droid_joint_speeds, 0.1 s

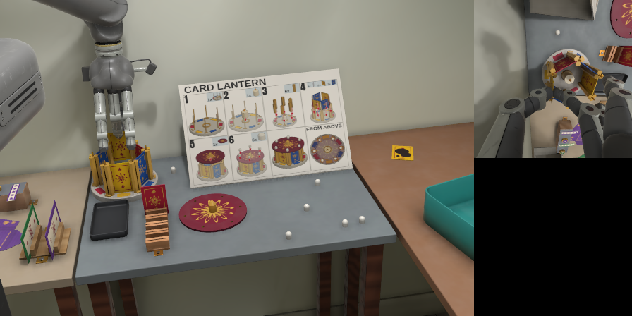R joints -27 91 -56 60 49 77 116, 720 17 126, -8 2 -100, -97 -25 8, 0, tips 0 -12 175, 30 100 175, 0 8 177, -30 100 175. Torso joints 906. Camera -506 -407 688, 88 11 -46, 9 -99 -6

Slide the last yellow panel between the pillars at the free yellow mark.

[0.00, 0.00, 0.00, 0.00, 0.00, 0.00, 0.00, 1.00, 0.000, 0.000, 0.000, 0.000, 0.022, -0.021, 0.000, 0.000, 0.000, 0.000, 0.022, -0.021, 0.000]
